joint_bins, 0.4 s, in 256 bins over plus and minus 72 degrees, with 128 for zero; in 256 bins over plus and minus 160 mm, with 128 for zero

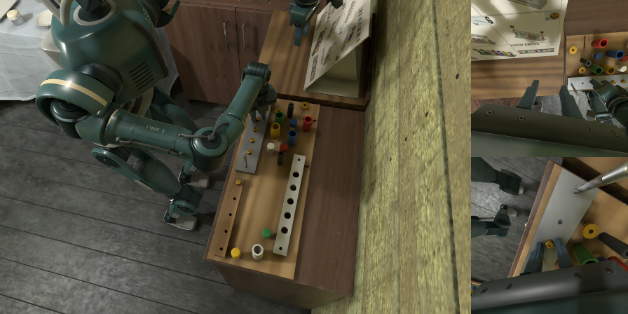R joints 77 2 -95 84 -103 83 -44, 407 72 44, 0 0 -100, 80 60 0, 24. L joints 98 49 -88 89 -85 97 -156, 506 268 231, 0 -1 -100, -29 -96 1, 42. Torso joints 393. Base. Camera 543 -554 917, -18 46 -87, 97 24 -7

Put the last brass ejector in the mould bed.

137 138 135 142 136 136 130 66 128 128 128 128 128 128 128 97 128 128 128 128
